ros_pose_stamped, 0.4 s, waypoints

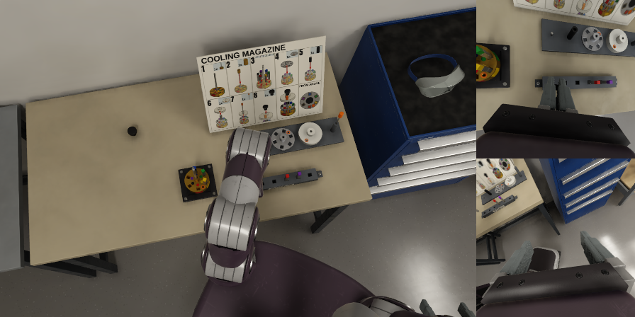R 180 -363 249, 61 30 -73, 33 -94 -10, 94. L 335 246 109, 51 11 -85, 41 -90 12, 9. Base. Camera -31 126 1396, 31 13 -94, 40 -92 0
right_pose: {position: {x: 0.1801, y: -0.3632, z: 0.2490}, orientation: {x: -0.920, y: -0.140, z: -0.350, w: 0.109}}
right_gripper: {position: 0.0940}
left_pose: {position: {x: 0.3349, y: 0.2459, z: 0.1090}, orientation: {x: 0.937, y: 0.219, z: 0.271, w: 0.003}}
left_gripper: {position: 0.0089}
base: {forward: 0.0000, left: 0.0000, turn_left: 0.000}

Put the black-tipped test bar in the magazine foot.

right_pose: {position: {x: 0.1793, y: -0.3625, z: 0.2494}, orientation: {x: -0.920, y: -0.140, z: -0.350, w: 0.108}}
left_pose: {position: {x: 0.2494, y: 0.3776, z: 0.1096}, orientation: {x: 0.933, y: 0.118, z: 0.330, w: 0.085}}
left_gripper: {position: 0.0000}
base: {forward: 0.0000, left: -0.0001, turn_left: 0.000}
